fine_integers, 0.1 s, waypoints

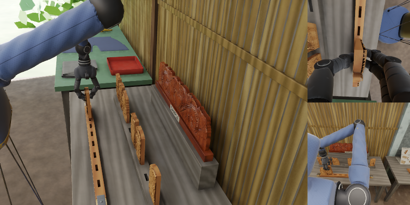R 541 121 189, 0 0 -100, -100 8 0, 14, tips 0 -19 176, 15 17 178, -15 17 178. Base. Camera 384 -1250 898, 32 82 -48, 94 -35 4
54070,12058,18850,21292,-23050,-17,1390,0,-1931,17589,1517,1706,17764,-1517,1712,17754,0,0,0

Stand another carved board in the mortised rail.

54063,12597,18310,21267,-23171,-15,78,0,341,16595,1517,-66,17013,-1517,4,17035,-37,-28,-9
